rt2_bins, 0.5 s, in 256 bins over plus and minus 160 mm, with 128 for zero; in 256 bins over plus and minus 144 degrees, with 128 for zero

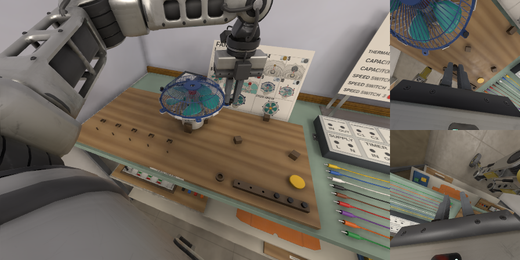R 209 -366 262, 1 -1 -100, -76 65 -1, 25. L 462 143 235, 0 -1 -100, 57 -82 0, 12. Base. Head 32 47. Camera 108 42 479, 58 36 -73, 53 -85 0

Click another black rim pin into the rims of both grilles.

0 128 128 128 128 128 128 197 180 219 150 128 128 130 255 128 128 128 128 128
